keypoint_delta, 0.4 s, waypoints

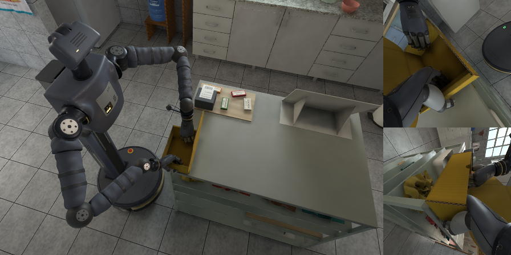R -70 1111 491, 62 74 -25, 36 1 93, 5, tips 14 37 123, 21 57 124, 4 58 125, -12 60 121, -28 60 110. L -17 1103 705, 20 94 27, 21 -32 92, 37, tips 15 -23 124, 21 -75 125, 4 -75 125, -12 -72 122, -28 -73 109. Base. Camera 2002, 1 83 56, 100 -1 0

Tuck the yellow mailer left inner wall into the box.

R498506502502500506498500497t506518493i500496499m501497498r500498499l500499500 L502503506498504490502498506t500495499i500504499m500502500r500503500l500502500 B500500500
